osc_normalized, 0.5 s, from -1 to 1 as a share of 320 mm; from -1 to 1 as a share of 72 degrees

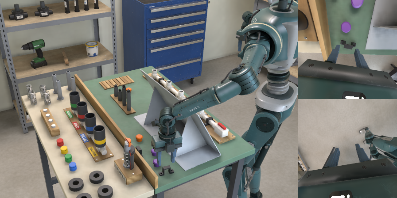R 269 -380 151, -1 0 -100, -96 27 1, 50. L 220 665 69, 0 0 -100, -65 -76 0, 46. Base. Camera -270 1593 997, 45 -73 -52, -85 -53 1

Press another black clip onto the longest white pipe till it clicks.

[0.000, 0.000, 0.000, 0.000, 0.000, 0.000, 0.09, -0.011, -0.006, -0.096, 0.004, -0.006, 0.007, 0.16, 0.000, 0.000, 0.000]
